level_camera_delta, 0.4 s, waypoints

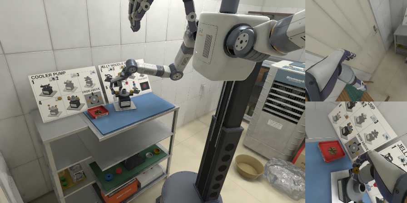R -218 536 1127, 0 100 0, -96 0 28, 17, tips 18 30 124, 23 61 124, 7 64 124, -10 40 62, -21 40 55. L 26 29 378, 0 100 0, 98 0 22, 96, tips 15 12 123, 21 -106 124, 4 -106 125, -13 -107 122, -28 -104 102. Camera 676, 3 47 88, 100 -6 0

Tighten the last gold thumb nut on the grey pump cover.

R498499501499607501483t499519494i499496499m499490496r500501496l500501497 L498501499500500500500
